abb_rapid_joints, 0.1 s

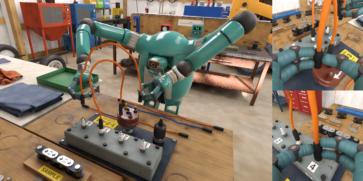R joints 110 68 -116 96 -43 -6 -117, 655 -158 204, 73 55 -41, 61 -80 0, 9, tips 0 -14 130, 12 11 131, -12 13 132. L joints 131 60 -134 121 -19 -27 -129, 543 62 221, 68 -59 -43, -66 -75 0, 10, tips 0 15 130, 12 -11 131, -12 -12 132. Torso joints 478. Base. Camera 1149 331 576, -81 -38 -44, -45 89 4
T_ROB_R: MoveAbsJ [109.7,67.8,-116.0,96.4,-43.3,-6.5,-116.8], vmax, fine, tool0;
T_ROB_R: g_MoveTo 8.8;
T_ROB_R: Set_thumb [0.0,-14.0,130.0];
T_ROB_R: Set_index [11.5,10.6,130.5];
T_ROB_R: Set_middle [-11.5,13.2,131.8];
T_ROB_L: MoveAbsJ [131.4,60.5,-134.3,121.4,-18.8,-26.6,-128.8], vmax, fine, tool0;
T_ROB_L: g_MoveTo 9.6;
T_ROB_L: Set_thumb [0.0,15.0,129.9];
T_ROB_L: Set_index [11.5,-11.3,130.7];
T_ROB_L: Set_middle [-11.5,-12.2,132.1];
Set_torso [478.4];
Set_base [0.0,0.0,0.0];

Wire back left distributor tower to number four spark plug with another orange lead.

T_ROB_R: MoveAbsJ [111.4,61.3,-118.6,90.3,-39.6,-7.6,-115.5], vmax, fine, tool0;
T_ROB_R: g_MoveTo 0.0;
T_ROB_R: Set_thumb [0.0,8.0,113.0];
T_ROB_R: Set_index [11.5,-7.3,118.6];
T_ROB_R: Set_middle [-11.5,-7.8,118.8];
T_ROB_L: MoveAbsJ [129.8,55.5,-132.2,116.2,-16.4,-27.0,-127.8], vmax, fine, tool0;
T_ROB_L: g_MoveTo 0.0;
T_ROB_L: Set_thumb [0.0,-3.0,117.9];
T_ROB_L: Set_index [11.5,1.6,122.7];
T_ROB_L: Set_middle [-11.5,4.8,122.1];
